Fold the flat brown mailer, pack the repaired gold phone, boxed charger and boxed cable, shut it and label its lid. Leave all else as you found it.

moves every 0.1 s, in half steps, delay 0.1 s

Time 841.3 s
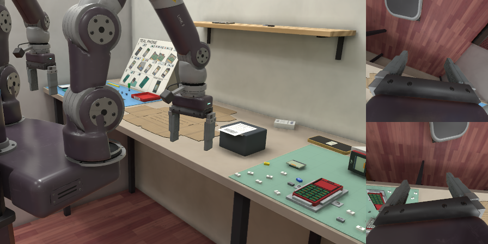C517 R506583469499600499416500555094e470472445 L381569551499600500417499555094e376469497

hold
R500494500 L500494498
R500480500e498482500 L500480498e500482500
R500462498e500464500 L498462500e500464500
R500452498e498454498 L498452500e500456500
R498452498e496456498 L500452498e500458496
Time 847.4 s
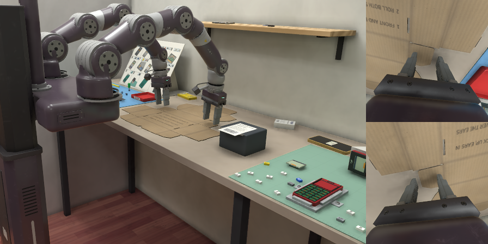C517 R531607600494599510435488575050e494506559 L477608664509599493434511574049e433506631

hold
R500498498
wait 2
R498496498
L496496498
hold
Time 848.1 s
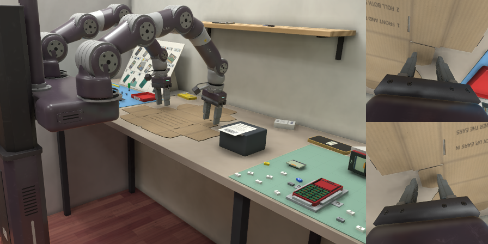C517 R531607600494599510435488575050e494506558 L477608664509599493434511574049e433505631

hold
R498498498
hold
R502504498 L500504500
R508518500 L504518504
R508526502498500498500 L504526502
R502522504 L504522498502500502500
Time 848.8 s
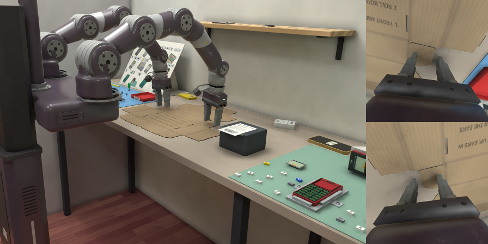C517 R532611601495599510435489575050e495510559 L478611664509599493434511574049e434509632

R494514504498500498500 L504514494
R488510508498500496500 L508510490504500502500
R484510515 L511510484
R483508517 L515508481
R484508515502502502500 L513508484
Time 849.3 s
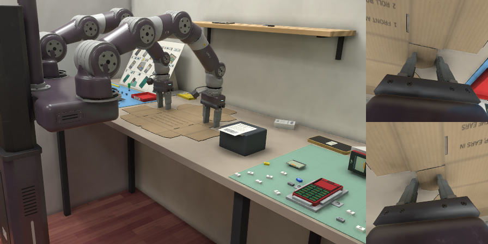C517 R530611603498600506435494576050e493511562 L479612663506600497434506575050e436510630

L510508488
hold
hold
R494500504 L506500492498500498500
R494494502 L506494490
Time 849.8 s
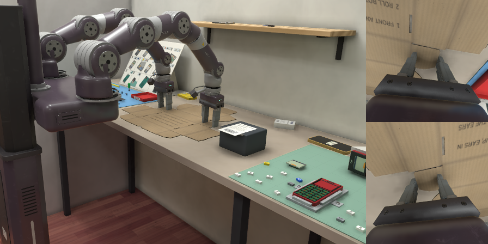C517 R530611603498600506435494576051e493511562 L480612662505600498434505575050e436510629

R498490486502502502500 L511490476
R499486474 L513486464498500496500
R495478482500502498500 L511480468502500500500
R492472498496502496500 L509472478504500504500
R484464513496502496500 L511464480504500504500
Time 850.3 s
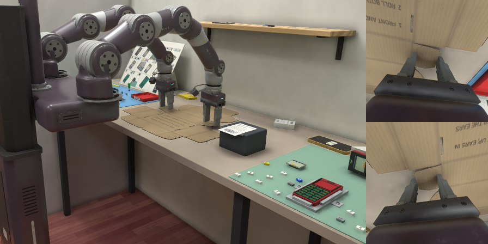C517 R531607599501600503436498576051e492505560 L482608658503600501434501575050e438505625

R483462517498502498500 L513462482
R496480502504500504500 L500478498496498496500
R513504482510500510500 L485504517490498490500
R521530475512500510500 L481530523488500488500
R515548479510500510500 L485546517490500490500
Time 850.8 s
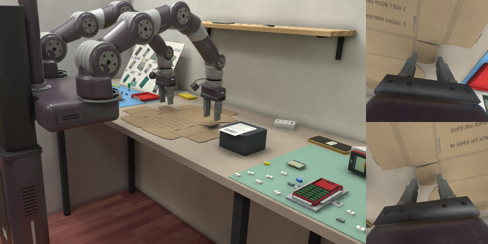C517 R532606597498600507436493576050e493504558 L480607659506600496434507575049e435504627

R504538492508500508500 L494536504492500492500
R492516504506500504500 L502516494
R484500511506500504500 L507500484496500496500
R481492515506500506500 L513492480494500494500
R484476515508500508500 L513476484492500492500
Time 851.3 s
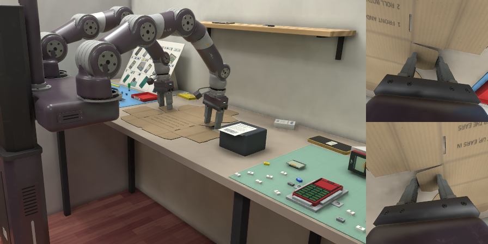C517 R531610598492599513436485576050e495508557 L481611658511599491435514574050e435508629

R487460516510500508500 L511460484490500490500
R479456523512500510500 L517456475488500488500
R473460529512500510500 L523460467488500488500
R463470537510500510500 L531470459488500490500
R458480546508500510500 L538480451490502492500
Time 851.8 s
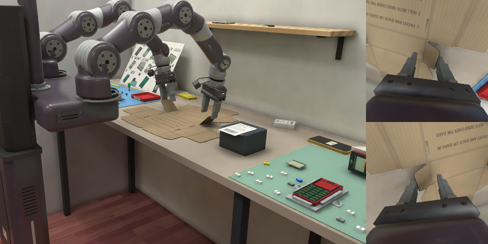C517 R526600604485597521437474574050e493502556 L486601652519596482437526573049e434502627

R460486547508500508500 L538486453494500494500
R459494543 L536494453496500496500
R461506537504500502500 L531506457
R467516533 L527516465498500498500
R475526527 L523526471
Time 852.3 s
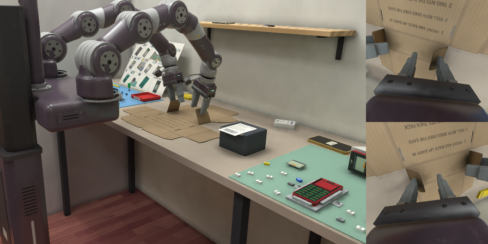C517 R516600616482595525438469573050e489503562 L496601641521595479438530572049e439503622

R481532521 L517532477
R484532513 L511532484
R490530506 L506530490
R494518502 L502518494
R498504500 L498504498
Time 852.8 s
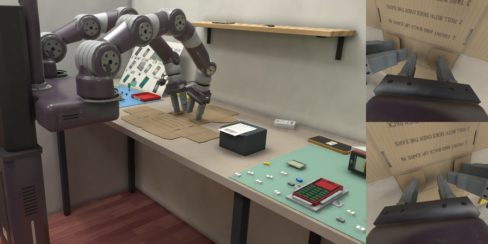C517 R513608619482595525438469573050e488509565 L499609637522595478438530572049e442508621

R504486492494500496500 L492486506506500504500
R513466482488500490500 L483468517510500510500
R525460463486502486500 L467458529514498514500
R528466445486502486500 L447466536517498515500
R511484426486500488500 L429486523514500514500
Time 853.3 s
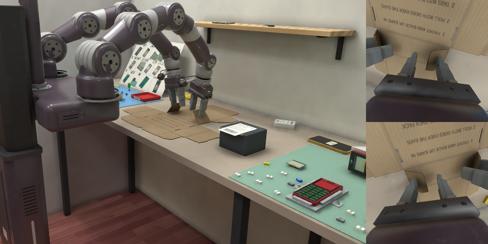C517 R518601612490598516437482575050e487502563 L493602643513598488435518574049e439501619

R491502414486498490500 L416504503510502512500
R473508415 L411510485
R459510417496498500500 L411510473500502504500
R453510418496498504500 L411510465498502504500
R451510418 L411510465498502504500
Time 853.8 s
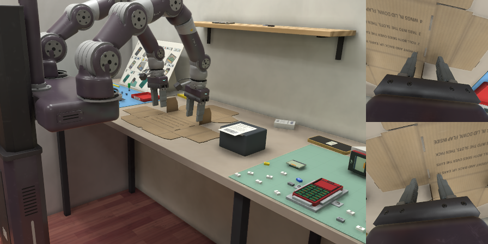C517 R510603590493599509435489575050e484491555 L470604639508599492436511576049e431491618

R451510418496498502500 L411510465498502504500
R453510418496498504500 L411510465496500504500
R453510418 L413512465496500504500
R453510422498498504500 L417510467498502504500
R462508435e503490484 L429508472
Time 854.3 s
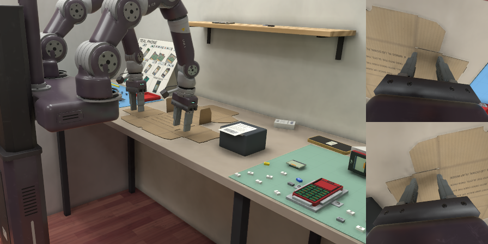C517 R498606568490599507434488574050e483485546 L446607630505599490436511576049e424485618

R472506453496500502500 L447506480498502502500
R485504473 L472504489
R494502490
hold
hold
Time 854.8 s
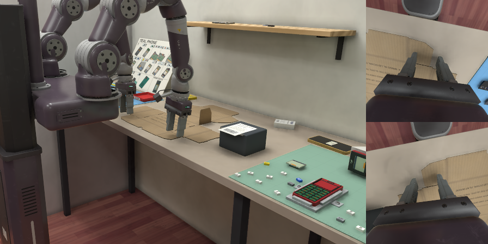C517 R494607562489599506434489575050e483484545 L440608627504599489437511577049e422484619

R496510500 L500510500
R496520500 L500520500
R496520502500500498500 L500520498502500502500
R494516502498500498500 L502516496
R492508506498500496500 L506508492504502502500
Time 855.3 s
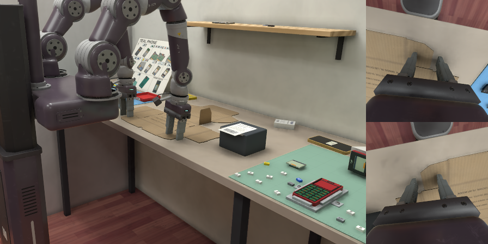C517 R493611562490599505434490575050e484487547 L440612627503599490436510577050e424487620

R488506512498500498500 L510508486502502502500
R486506514 L513508484
R489506516500500502500 L515508483
R490504512 L514506488
R496504508 L510506492496502498500
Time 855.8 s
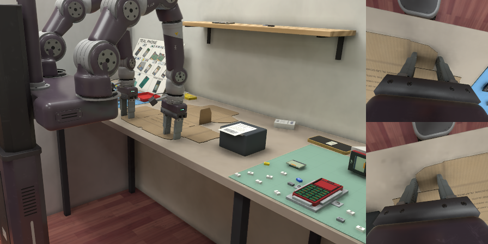C517 R491611564493600502435494576051e482487551 L441612624501600493436506577050e427487617

R500504506502498504500 L508506496
hold
hold
R500498504 L508498496494502500500
R500490504500498502500 L508488496496502500500
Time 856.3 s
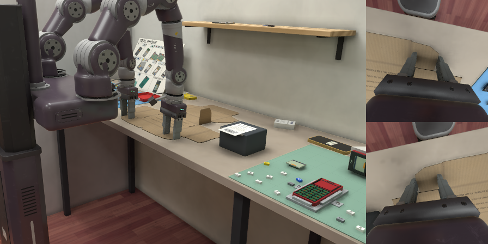C517 R491611564493600502435494575051e482487551 L441612624501600494436505577050e427487617

R498478506498498498500 L508476496500502502500
R492466508496498496500 L506466492504502504500
R484458513496498496500 L507460484504502504500
R484458515498500498500 L511460484502502502500
R500478500504500504500 L500478500496500496500
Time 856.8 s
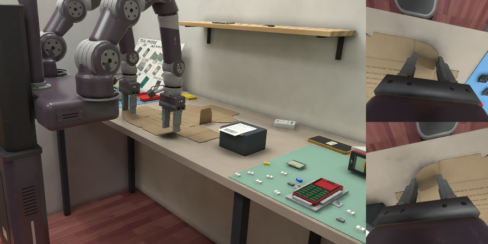C517 R490603566497600497434500575050e476480551 L443604622497600498437500578050e426480611

R517504481508498508500 L485504519490500492500
R523530477510500510500 L481530525488500490500
R515548481510500510500 L487546518490500490500
R502538492508500506500 L494538504494500492500
R492516504506500504500 L504516492496500494500
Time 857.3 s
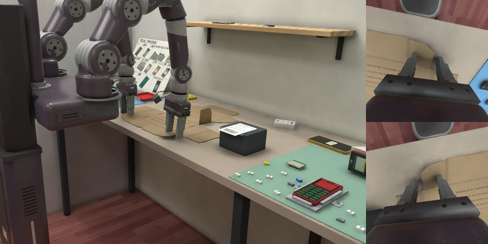C517 R493611563489599505435489575050e484487547 L440611627504599489437511577049e424487620

R486500510506500504500 L509500484494500496500
R485492517506500506500 L513492482492500494500
R487476516508500508500 L513476484492500492500
R486460514510500508500 L514460486490500490500
R479456519512500510500 L517456475488500490500
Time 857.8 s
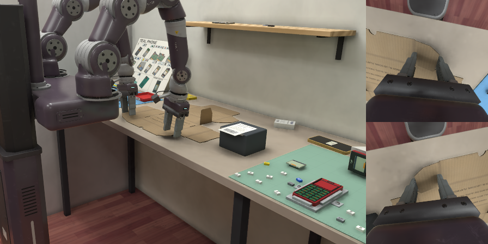C517 R490606566485598511436482574051e482484545 L443607623509598483437519575051e421484618

R471460529512500512500 L523460467488500488500
R463468537512500512500 L533468457488500490500
R456480546510500512500 L538480449488500492500
R460486549508500508500 L540486453492500492500
R462494545 L536494455
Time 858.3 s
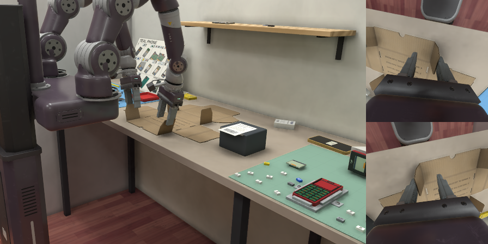C517 R482598576478596519438471573050e475480545 L452599613515596475438529573049e421479611

R463506537504500502500 L531506459
R467516533 L527516463498500498500
R475526527 L523526471
R481532521 L517532477
R486532512 L512532486
